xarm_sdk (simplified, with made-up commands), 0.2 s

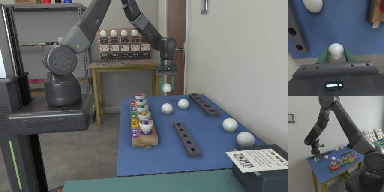R 550 178 866, 0 0 -100, -100 1 0, 51. Base. Camera 316 -899 1148, 10 95 -29, 99 -11 -2
arm.set_servo_cartesian([550.2, 178.4, 866.4, -180.0, 0.0, -90.8])
arm.set_gripper_position(391)
base.move(0.0, 0.0, 0.0)

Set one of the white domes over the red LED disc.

arm.set_servo_cartesian([512.7, 150.2, 882.8, -180.2, -0.1, -90.8])
arm.set_gripper_position(389)
base.move(0.0, 0.1, 0.0)
